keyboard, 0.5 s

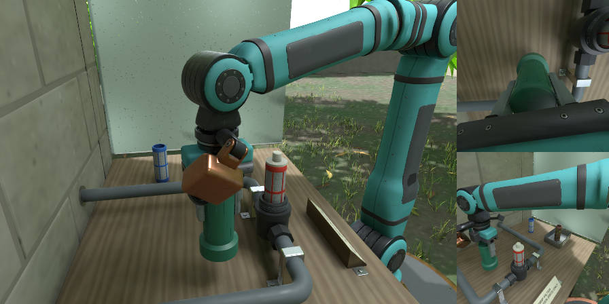R -18 302 461, 0 100 0, 94 0 34, 55. Camera 452, 0 38 92, 100 0 0

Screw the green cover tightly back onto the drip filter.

> d17 r93 w13 q20 x10
